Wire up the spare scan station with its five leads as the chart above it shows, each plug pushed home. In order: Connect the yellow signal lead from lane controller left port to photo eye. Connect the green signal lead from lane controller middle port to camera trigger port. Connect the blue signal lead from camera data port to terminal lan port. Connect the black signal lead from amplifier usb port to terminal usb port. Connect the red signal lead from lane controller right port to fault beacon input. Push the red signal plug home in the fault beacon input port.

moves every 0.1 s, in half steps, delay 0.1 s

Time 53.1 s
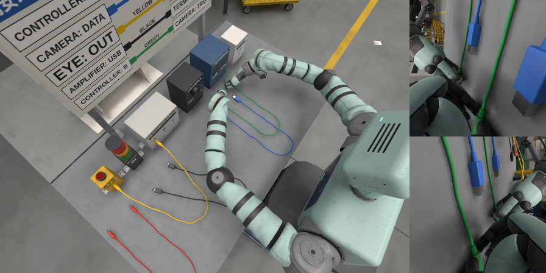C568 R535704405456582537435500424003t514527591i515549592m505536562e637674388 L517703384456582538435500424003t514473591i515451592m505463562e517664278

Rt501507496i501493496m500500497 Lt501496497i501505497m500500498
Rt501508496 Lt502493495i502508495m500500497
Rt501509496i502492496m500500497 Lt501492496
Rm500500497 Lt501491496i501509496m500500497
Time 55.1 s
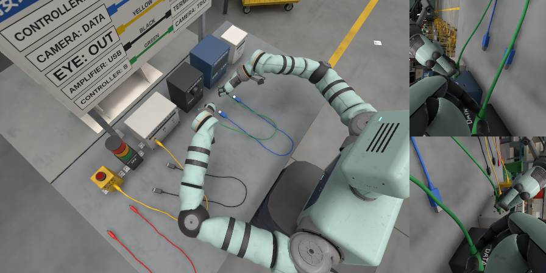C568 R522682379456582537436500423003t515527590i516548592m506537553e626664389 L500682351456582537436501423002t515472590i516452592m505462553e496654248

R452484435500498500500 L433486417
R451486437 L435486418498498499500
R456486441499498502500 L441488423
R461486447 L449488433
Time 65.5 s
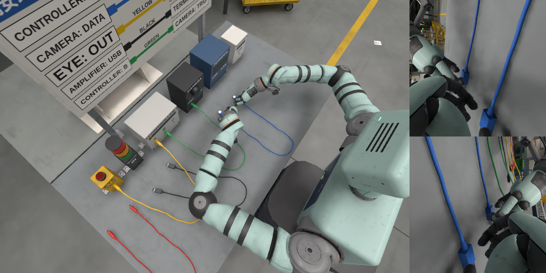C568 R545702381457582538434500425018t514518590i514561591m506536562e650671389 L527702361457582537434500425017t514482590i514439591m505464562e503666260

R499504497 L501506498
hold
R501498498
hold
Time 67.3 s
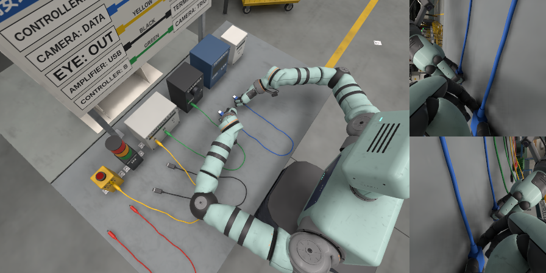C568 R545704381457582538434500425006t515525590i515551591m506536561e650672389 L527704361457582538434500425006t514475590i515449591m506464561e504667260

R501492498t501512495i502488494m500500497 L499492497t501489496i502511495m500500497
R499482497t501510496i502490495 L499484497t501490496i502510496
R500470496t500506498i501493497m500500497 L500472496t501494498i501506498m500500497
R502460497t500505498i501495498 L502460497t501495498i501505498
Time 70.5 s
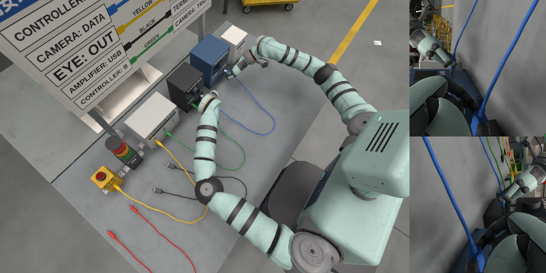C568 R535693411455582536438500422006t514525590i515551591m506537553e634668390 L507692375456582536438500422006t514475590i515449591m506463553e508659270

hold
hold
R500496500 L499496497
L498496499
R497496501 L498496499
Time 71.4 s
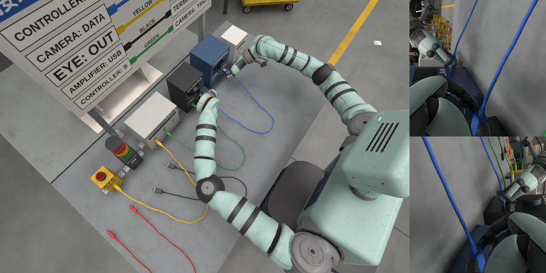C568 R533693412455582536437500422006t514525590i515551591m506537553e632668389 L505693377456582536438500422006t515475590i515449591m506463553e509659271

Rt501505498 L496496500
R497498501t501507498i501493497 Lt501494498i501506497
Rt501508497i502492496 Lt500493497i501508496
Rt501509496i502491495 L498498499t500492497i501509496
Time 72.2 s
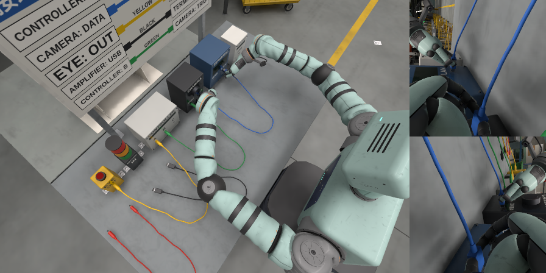C568 R533693412455582536438499422006t515526590i515551591m506537553e631668389 L505692377456582536437500422006t515475590i515449591m506463553e509659271

Rt501513494i503488493 Lt501487494i503512493
R497498501t502519489i504482488 L497498498t502481490i504518489
R496498502500498500500t502520488i503481487 L495498501t502480489i503519487
R494496503t502522488i501480487 L494498503500502500500t501478488i500519487
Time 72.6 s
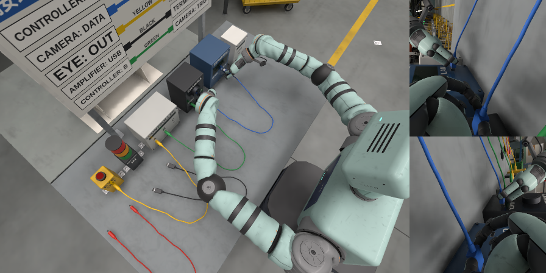C568 R533693413455582535438499422006t515526590i517551591m506537553e631668389 L504692377456582536438500422006t515475590i517450591m506463553e510659272

R491498507500498500500i503480486 L489498503500504500500i503520486
R491498507500498500500 L487498502t502478487
R490498508 L486500504
R491500511500500500500 L486502504500500500500
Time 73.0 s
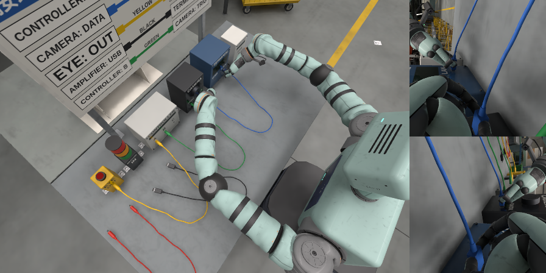C568 R532692413454582534439499421006t517526591i515551592m506537553e629668389 L503692378456582537436500423006t517474591i516450591m506463553e511659273

R491500511 L486502504
R489500510500500500500 L485502505500500500500
R489502510 L485502505
R488502512 L483502506500500500500
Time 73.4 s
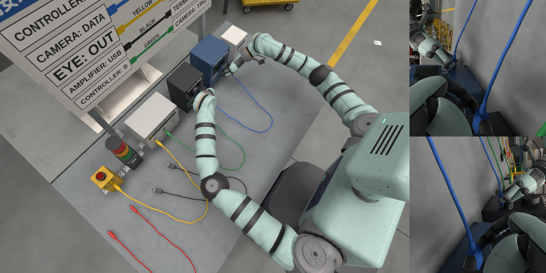C568 R531692414453582534440499420005t518526590i515551592m506537553e627668389 L503692378456582537435500424006t518474590i516450591m506463553e511659274

R487502513 L482502508
R489502510 L484502504
R489502510500500500500 L484502504500500500500
hold
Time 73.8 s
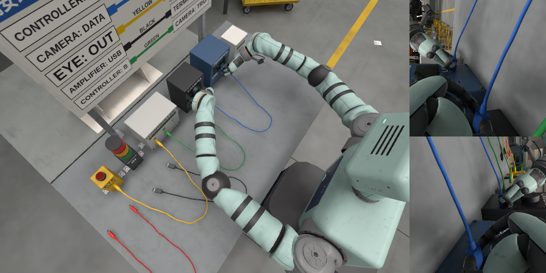C568 R531692414453582534440499420005t518526590i515551592m506537553e626667388 L502692379456582538435500424006t519474590i516450591m506463553e512659275

hold
Rt499518490i504482489 Lt499481490i503518489
R492502509t499508496i501492496 L488502505t499492496i501508496
R493500508t500499500i500500501 L489502503t500501500i499500500
R495500504i500501500 L493502500i500499500
R501496498t499497501i500502500 L500498496t499502500i500498500
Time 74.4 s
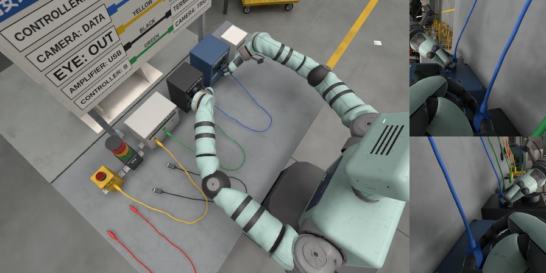C568 R530693415453582534440499420006t519526590i515552592m506537553e625667388 L501692379456582538435500424006t519475590i515449592m506463553e512659275

R511490490t500497501 L511490490t499503500i500498500
R520478482t499495501i499505500 L520478482t499505501i499495500
R527468474t497494500i499509499m500499504 L529470475t497507501i499492500m500501504e484484484
R532462470499498502500i499507499m500500505 L532462470t497504500m500501506
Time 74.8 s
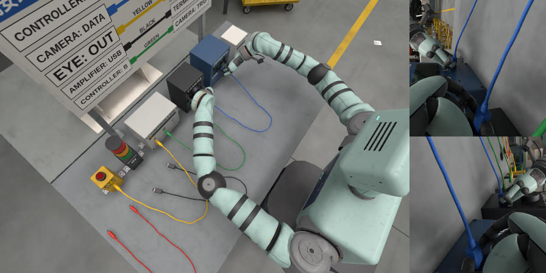C568 R532690414454582534440499420013t518522591i514556592m506537553e631666390 L503690378456582537435500424013t518479591i515445592m506463553e509657271

R531458463t497497500i500503500m500500506 L535458465500500500500t497502500m500501506
R519462451500496500500t498499500m500500505 L526462455500498500500m500500505
R502468441501494498500m500500504 L512470444500494500500
R481478426498492499500 L493480433499490497500t499500500m500500502
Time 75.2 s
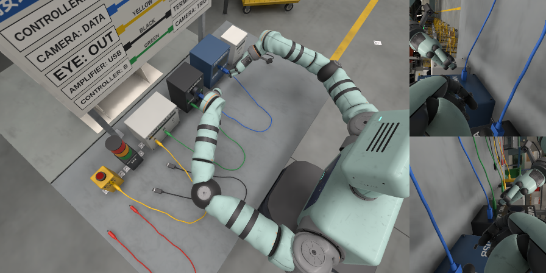C568 R537683405452581534441499419018t515518591i514561592m506537560e637663391 L510682369455581537436500423018t515482591i514439592m506464560e503653263

R462488415498490499500 L481490426499490497500
R453494410500490500500m500500501 L474496422498488499500m500500501
R452496409500490500500 L471498423498486499500
R452496409500488500500 L471498423500486500500
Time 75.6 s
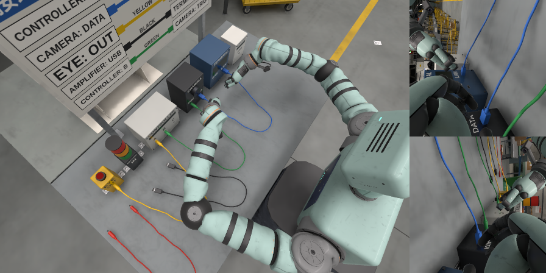C568 R528681386451582530447499415018t514518591i514561592m506537562e629664390 L505681353452582533443501417018t514482591i514439592m506464562e496652248

R452496409500488500500 L471498420498488499500
R452496409500488500500 L471498420498488499500
R452496409500488500500 L471498423498486499500
R452496409499490502500 L471498423498486499500
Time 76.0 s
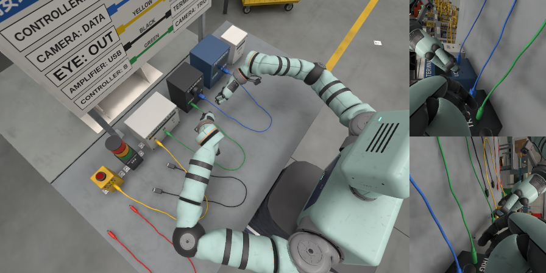C568 R517681366449582526455500411018t514518591i514561592m506537562e615664386 L498681336450582528452501412018t514482591i514439592m506464562e493650231

R453494410499490502500 L469498422500486500500
R453494410500488500500 L471498423500486500500
R452496412500488500500 L471498423498486499500
R456496416499490502500 L473498428498488499500
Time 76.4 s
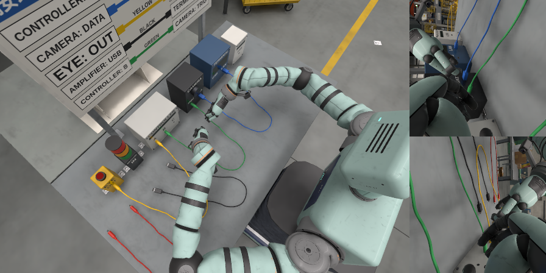C568 R505680346447582521463500407018t514518591i514561592m506537562e600664378 L492681319447582523461501408018t514482591i514439592m506464562e493648214

R464498428499492502500 L478498438498490499500
R473496447500494500500 L485496454498492499500
R484496468500496500500 L491496472499494502500
R495496485 L498498487
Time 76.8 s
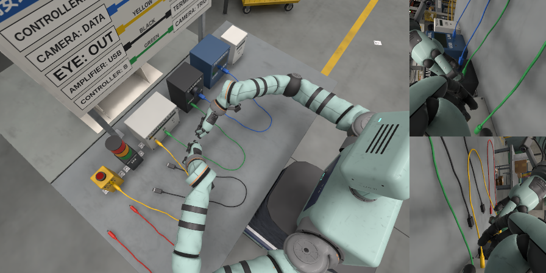C568 R497680332446582518468500405018t514518591i514561592m506537562e591663371 L487681307446582519468501405018t514482591i514439592m506464562e495645204

R502496497
L502496501
hold
hold
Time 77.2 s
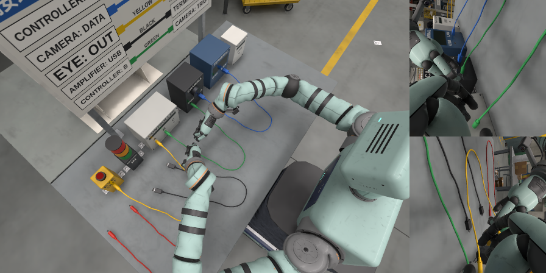C568 R497680331446582518468500405018t514518591i514561592m506537562e591663371 L486681306445582518469500405018t514482591i514439592m506464562e496645203

hold
L503496502
R505496503 L505496503
hold
hold
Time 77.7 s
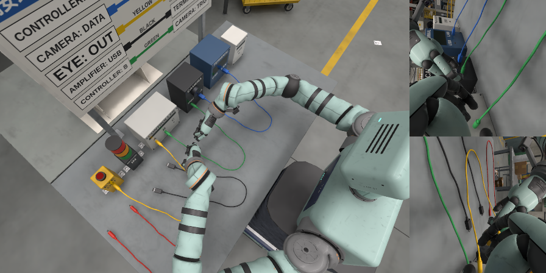C568 R497680331446582518468500405018t514518591i514561592m506537562e591663371 L487681306445582518469500405018t514482591i514439592m506464562e495645204

hold
B500501500
B500508500
B500522500
B500536500
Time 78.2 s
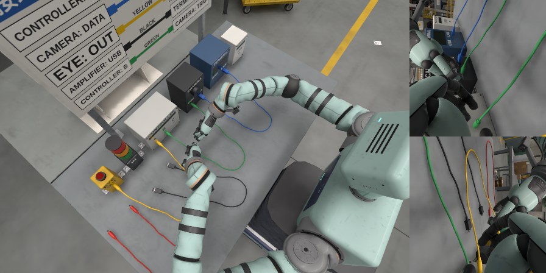C568 R497680331446582517468499405018t514518591i514561592m506537562e590663370 L486681306445582518469500405018t514482591i514439592m506464562e495645203

B500547500
L494500490501500498500 B499553500
R500498496 B499554500
B500550500
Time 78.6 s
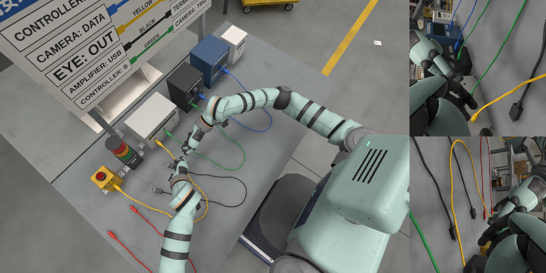C568 R482680312446582518468500405018t514518591i514561592m506537562e575663350 L471682287446582518469500405018t514482591i514439592m506464562e479645183

B500542500
B499529500
B500514500
hold
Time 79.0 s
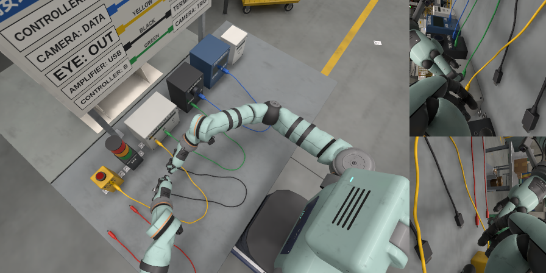C568 R472681299446582518468500405018t514518591i514561592m506537562e567663340 L461682274446582519468501405018t514482591i514439592m506464562e471645173

R508496507499500502500
hold
hold
hold
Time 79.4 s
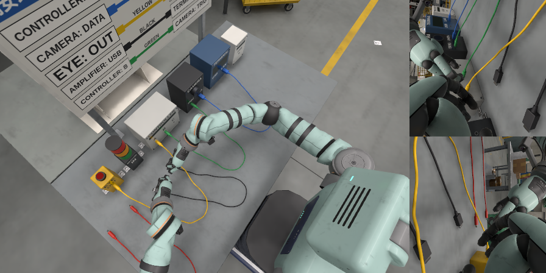C568 R473680300445582518468499405018t514518591i514561592m506537562e566663340 L462681275446582518469500405018t514482591i514439592m506464562e471645173

hold
hold
L503496502
hold
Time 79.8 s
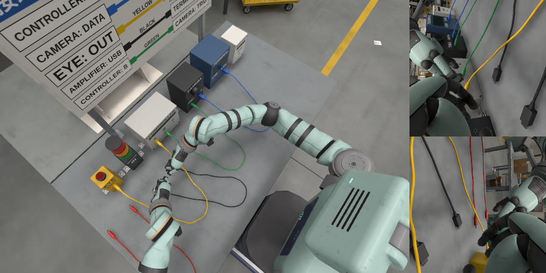C568 R472680300446582518468499405018t514518591i514561592m506537562e567663340 L462681275446582518469500405018t514482591i514439592m506464562e471645173

hold
R500508496 L500506496500498500500
R496522491500502500500 L495520492500496500500
R494540487500504500500 L490538489500492500500
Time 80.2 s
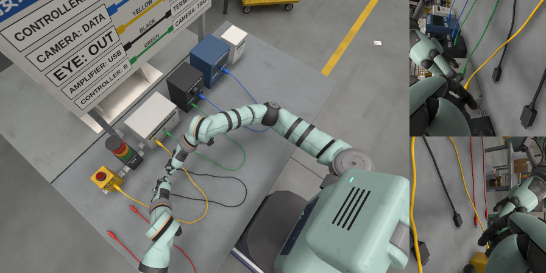C568 R472682299446582518468499405018t514518591i514561592m506537562e566665339 L461683274446582518469500405018t514482591i514439592m506464562e471646172

R490556485502504501500 L488552486500490500500
R493560489502504501500 L492556490500492500500
R499554495 L498552496
R505540503 L502538504499498502500
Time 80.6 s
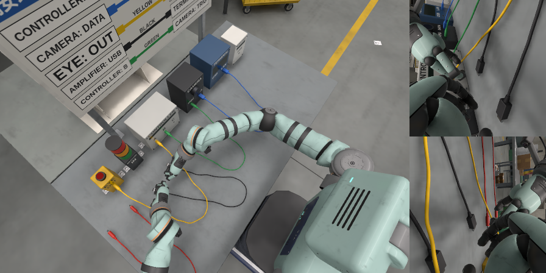C568 R470695296446582520465500406018t514518591i514561592m506537562e566672336 L459695272445582514475500403018t514482591i514439592m506464562e471653171

R509524512500500500500 L505524512
R510512518 L508512518
R509506519 L508508518
R508510514 L508508514
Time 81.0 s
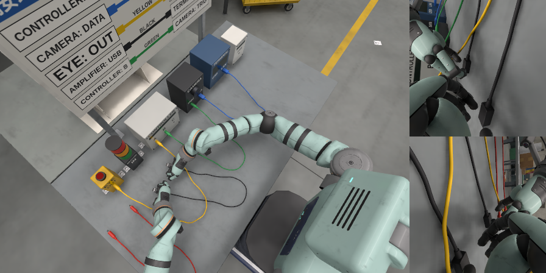C568 R471700299446582520465500406018t514518591i514561592m506537562e568674337 L459700275444582514476500403018t514482591i514439592m506464562e471657174

R505514508 L507512509
R503512502 L502512504
R503508499 L502510501
R503504499 L503504499
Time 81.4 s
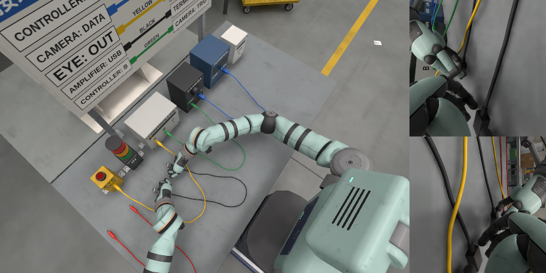C568 R471703301446582520465500406018t514518591i514561592m506537562e569676337 L459703276444582514476500403018t514482591i514439592m506464562e471659176

hold
hold
Rt500502500i500498500 Lt500498500i500502500
Rt501505500i501495500 Lt501495500i501505500
hold
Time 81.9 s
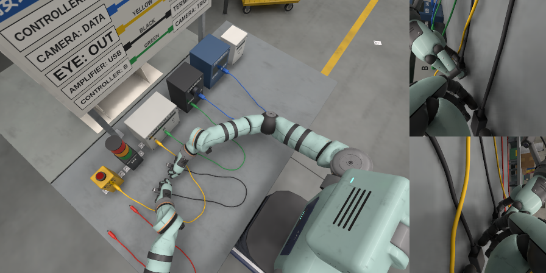C568 R471704301446582520465500406017t513519591i514560592m506537562e569676337 L460704276444582514476500403017t513481590i514439591m506464562e471659176

Ri501495500 Li501505500
Ri500495500 Li500505500
Rt500502500i500495500
Ri500495500 Lt501498500i501504501
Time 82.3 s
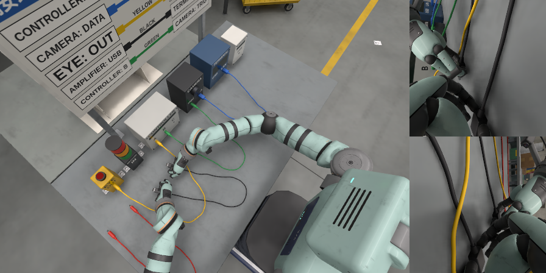C568 R471704301446582520465500406010t514523591i515554591m506537562e569676337 L460704276444582514476500403010t514477590i515445591m506464562e471659176

Rt501503500i501495500 Lt501497500i501504501
Rt501503500i501495500 Li501504500
Rt501503499i501497499 Li500505500
Rt501508496i501492496m500500497 L501502498500500500500t500498499i500503499
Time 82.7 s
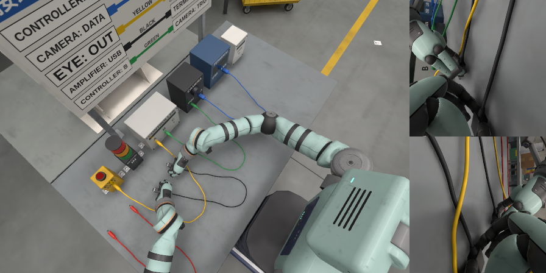C568 R471704301446582520465500406007t514524591i515551592m506537562e569676337 L460703276444582514476500403007t515475590i515448591m506464562e471659176

Rt502513494i502488493 Lt501493497i501507497m500500498
Lt501489495i502510494m500500497
R502496501m500500497 L500496500
R499490502 L500492500t501488495i502512494m500500497
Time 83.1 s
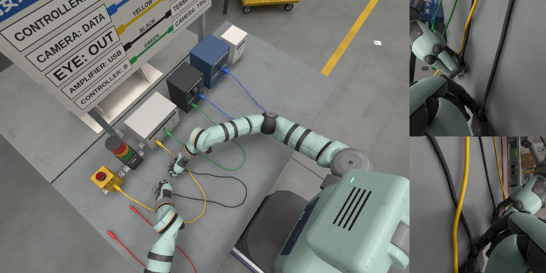C568 R471704301446582520465500406006t514525590i515551592m506537559e569676337 L460704276444582514476500403006t514475590i515449591m506464560e471659176

R494480503m500500497 L495480501t501489495i502511495m500500497
R489470503t501508496i502492496m500500497 L486470504t501493497i502508497
R478462506t500506497i501494497 L475462506t501495498i501505498m500500497
R465456507m500500498 L465456507
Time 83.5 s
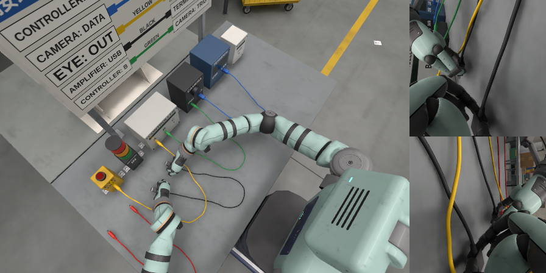C568 R469700302446582520465500406006t515525590i516551592m506537555e566672336 L457699277444582514476500403006t515475590i515449592m506464557e470656176

R464446509500502500500i501493497m500500498 L464446509500502500500m500500497
R473434510t500508497i501492496 L470436512i501506497
R490422508499504502500t501509496i502491495m500501499 L483422513502504501500m500499498
R505410508501506503500t501508497i502492496m500501499 L496410514502508501500
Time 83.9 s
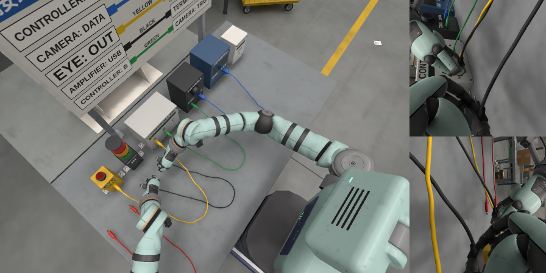C568 R462689303447582520465500407006t515525590i515551592m506537554e561666333 L450689279445582514475500403006t515475590i515449592m506464554e469651178

R512402507502506501500t500506498i501494497 L504402514499508502500m500499499
R517400507500506500500 L506400513499508502500
R522408513500506500500 L510408518500508500500t500495498
R530420524500508500500t501506498 L516418524500510500500
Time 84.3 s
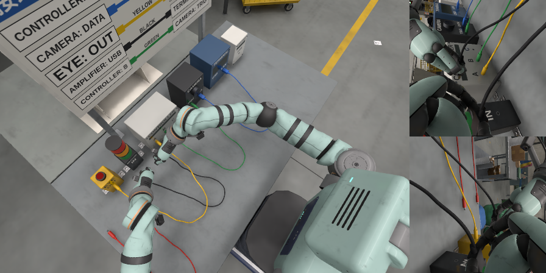C568 R464666306447582523460500408007t514525590i515551592m506538553e561651336 L449666283445582518468500405006t515475590i515449592m506462552e469640182

R542438543500510500500 L526438534500512500500
R554458558500510500500 L535456546500512500500
R564472573500510500500t501507497i502493497 L542470555500514500500
R571480581498510499500t501509496i502491496 L547480558500514500500
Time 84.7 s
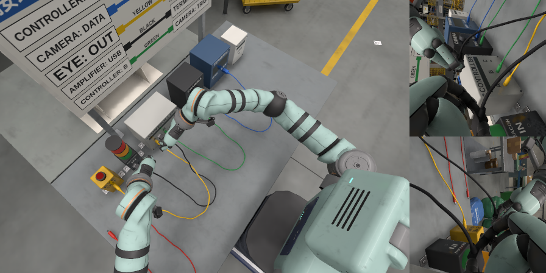C568 R472655314449582527454500411007t515525590i515550592m506538553e567647342 L454655290447582522461500408006t515475590i515450592m506462552e469637189

R571488584498510499500t501510496i502490495 L547488558502514501500
R570496583501510498500t501511495i501489494 L545492557502514501500
R566510581501510498500t501512494i501488493 L545506554502514501500
R561526578500508500500t501513494 L543526553500512500500
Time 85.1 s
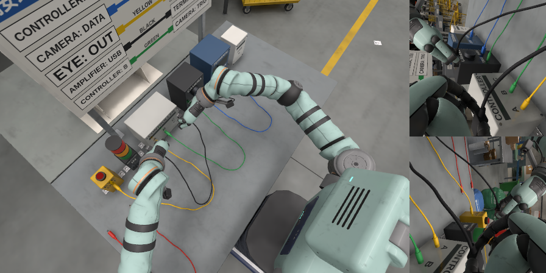C568 R489653334451582531446500416006t515525591i515550592m506538553e586648355 L465653305450582529450500414006t515475590i515450592m506462552e469637205

R558544576498508499500 L539542553500510500500e507522548
R555554576499508497500 L535552551502508501500t500494497
R554558574501506498500 L535556551502508501500t500493497i501507497
R553560571501506498500t501510496i502490495 L536558549500510500500t501491497i501508496
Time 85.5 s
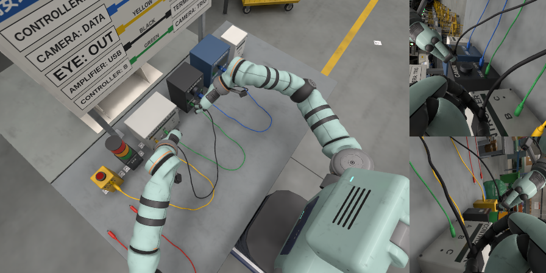C568 R501663352453582533441500419006t515525591i515550592m506538553e602656359 L473663317452582532444500417006t514475590i515450592m506462552e471642215

R549556566500506500500t500506498i501494497 L534554545500508500500t501490496i501509495
R543548560500506500500 L529550541502506501500t501489495i502510494
R534536545 L524536530503506499500t501488494i502511493
R523522528501502498500 L515522518
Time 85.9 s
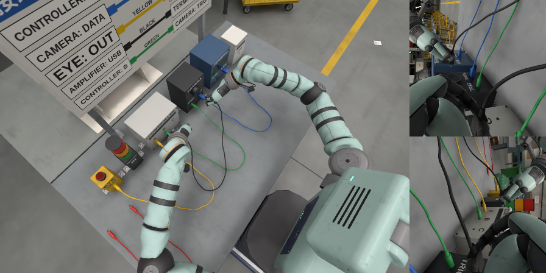C568 R512676366455582535438499421007t515525591i515550592m506538553e613661360 L481676327454582535439500421006t514475590i515450592m506462552e474649224

R512508512 L508510507502502501500t501491496i502509495
Lt501495498i501505497
hold
hold
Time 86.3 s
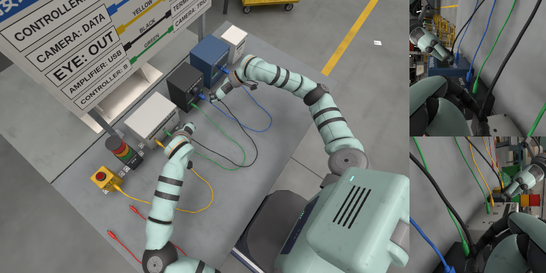C568 R514678369455582535438500422007t515525591i515550592m506538553e614662360 L482678329455582536438500422006t515475590i515449592m506462552e475650225

Lt500495498
hold
R500498496 L500496496
R497498494 L499496495
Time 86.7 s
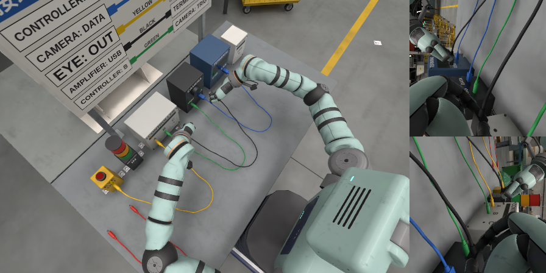C568 R514678369455582536438500422007t515525591i515550592m506538553e614662360 L482678329455582536438500422006t515475590i515449591m506462552e475650225

hold
hold
L500498496
hold
hold
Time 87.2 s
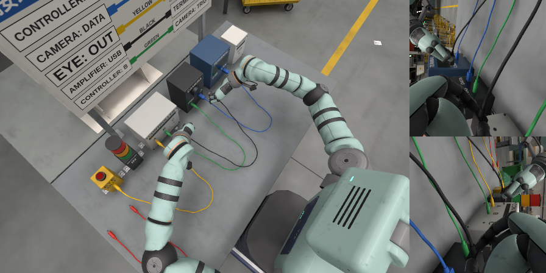C568 R513678369455582536438500422007t515525591i515550592m506538553e614662360 L481678329455582536438500422006t515475590i515449591m506462552e474651225

B500494500
B500484500
B500473500
B500462500
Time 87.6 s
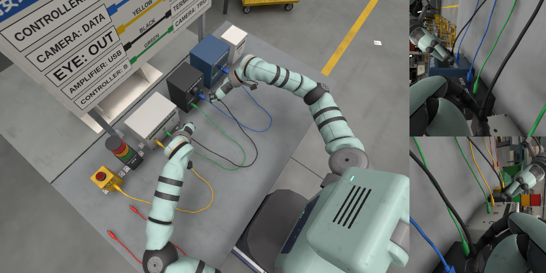C568 R515678371456582536438501422007t515525591i515550592m506538553e618662365 L483678331455582537438501422006t515475590i515449591m506462552e479651230

B500453501
B499446501
B499441500
B500437500
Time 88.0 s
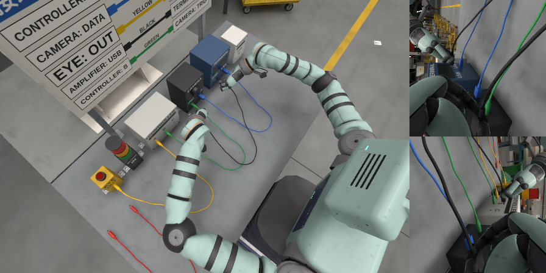C568 R530678389455582536438500422007t515525591i515550592m506538553e632662383 L498678349455582536438500422006t515475590i515449591m506462552e493651248

B500436501
L502498501498500499500 B499437501
B499439500
R501494494 L501494494 B500444500
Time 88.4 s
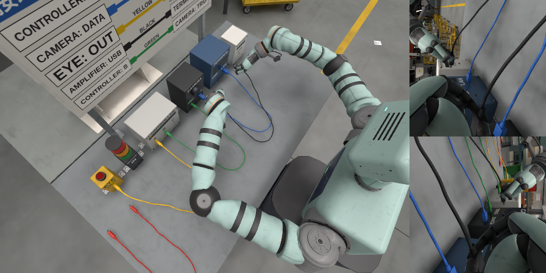C568 R547678411455582535438500421007t515525591i515550592m506538553e650662405 L516678372455582535438500422006t515475590i515449591m506462552e511650270

B500451500
B499460500
B500470500
B500480500
